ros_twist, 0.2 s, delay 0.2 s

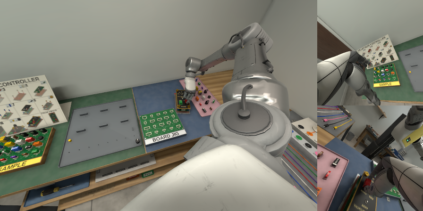R 417 -548 79, 0 20 -98, -74 66 13, 10, tips 16 33 134, 17 69 136, 7 48 68, -12 46 60. L 579 345 417, 0 0 -100, -100 0 0, 104, tips 9 10 133, 25 -112 135, 6 -113 135, -11 -113 131. Base. Head -39 48. Camera 116 -50 642, 51 -42 -75, -63 -77 0

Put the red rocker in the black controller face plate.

right_twist: {linear: {x: 0.003, y: 0.010, z: -0.008}, angular: {x: -0.30, y: 0.01, z: 0.00}}
right_gripper: {position: 0.000}
right_thumb: {thumb_x: 0.000, thumb_y: 0.000, thumb_z: 0.000}
right_index: {index_x: 0.000, index_y: 0.000, index_z: 0.000}
right_middle: {middle_x: 0.000, middle_y: 0.000, middle_z: 0.000}
right_ring: {ring_x: 0.000, ring_y: 0.000, ring_z: 0.000}
left_twist: {linear: {x: 0.000, y: 0.000, z: 0.000}, angular: {x: 0.00, y: 0.00, z: 0.00}}
left_gripper: {position: 0.104}
left_thumb: {thumb_x: 0.000, thumb_y: 0.000, thumb_z: 0.000}
left_index: {index_x: 0.000, index_y: 0.000, index_z: 0.000}
left_middle: {middle_x: 0.000, middle_y: 0.000, middle_z: 0.000}
left_ring: {ring_x: 0.000, ring_y: 0.000, ring_z: 0.000}
cmd_vel: {linear: {x: 0.000, y: 0.000}, angular: {z: 0.00}}
head: {pan: 0.00, tilt: 0.00}
